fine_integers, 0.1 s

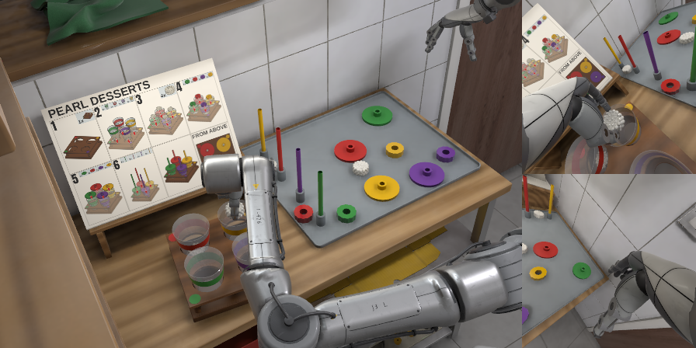R 675 -272 246, 0 0 -100, 94 34 0, 104, tips 9 -10 133, 25 112 135, 6 113 135, -11 113 131. L 632 468 147, 0 0 -100, -91 42 0, 26, tips 14 -21 134, 16 -79 135, 7 -47 74, -11 -44 66. Base. Camera -228 864 1112, 64 -36 -68, -55 -83 -8
67466,-27157,24641,-18003,-25726,35,10370,876,-997,13307,2487,11225,13492,650,11268,13535,-1135,11307,13135,63164,46805,14679,-16843,26472,15,2614,1374,-2094,13372,1591,-7915,13512,662,-4741,7373,-1054,-4441,6589,0,0,0

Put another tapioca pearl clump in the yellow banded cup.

67460,-27172,24642,-18005,-25728,28,10370,877,-993,13308,2491,11221,13493,655,11266,13535,-1140,11305,13136,63182,46762,14363,-16835,26470,28,1114,1347,-2545,13303,1629,-7496,13448,655,-4746,7434,-1052,-4443,6581,2,12,2
